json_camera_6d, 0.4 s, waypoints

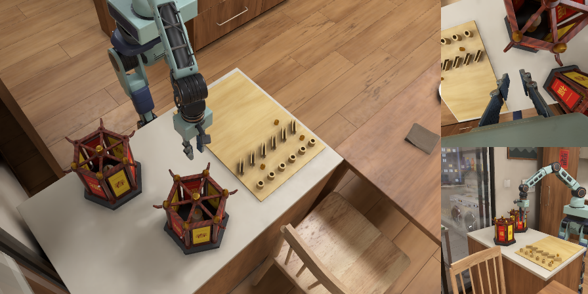R -79 9 1143, -2 54 84, -75 55 -37, 30. Base. Camera 1190, 4 -52 -85
{"arm": {"position": [-0.079, 0.009, 1.143], "rotation": [0.664, 0.638, -0.389, -0.747, 0.549, -0.374], "gripper": 0.030}, "base": [0.000, 0.000, 0.000]}

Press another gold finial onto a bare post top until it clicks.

{"arm": {"position": [0.051, 0.021, 1.217], "rotation": [0.663, 0.630, -0.404, -0.748, 0.549, -0.372], "gripper": 0.033}, "base": [0.000, 0.000, 0.000]}
